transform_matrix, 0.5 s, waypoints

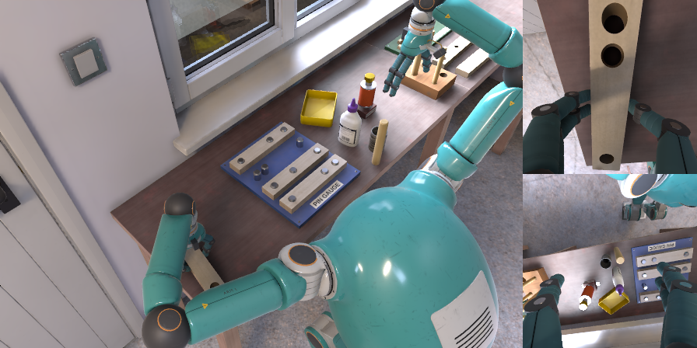R 305 -317 339, 0 0 -100, 0 100 0, 126, tips 0 -75 146, 12 74 147, -12 74 147. L 377 376 29, 0 0 -100, -3 -100 0, 44, tips 0 31 145, 12 -31 146, -12 -31 146. Base. Camera -267 571 1095, 55 -37 -75, -60 -80 -5
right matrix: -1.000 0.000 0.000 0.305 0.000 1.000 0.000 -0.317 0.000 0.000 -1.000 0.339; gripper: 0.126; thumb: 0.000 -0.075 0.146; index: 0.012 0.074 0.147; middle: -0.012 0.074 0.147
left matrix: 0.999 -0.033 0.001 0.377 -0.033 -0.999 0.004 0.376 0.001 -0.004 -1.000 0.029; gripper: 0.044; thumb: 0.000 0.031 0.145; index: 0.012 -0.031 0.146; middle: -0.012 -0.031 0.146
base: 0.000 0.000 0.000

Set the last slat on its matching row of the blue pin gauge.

left matrix: 0.991 0.135 0.004 0.402 0.135 -0.991 0.006 0.307 0.005 -0.005 -1.000 0.077; gripper: 0.029; thumb: 0.000 0.004 0.136; index: 0.012 -0.009 0.140; middle: -0.012 -0.009 0.140
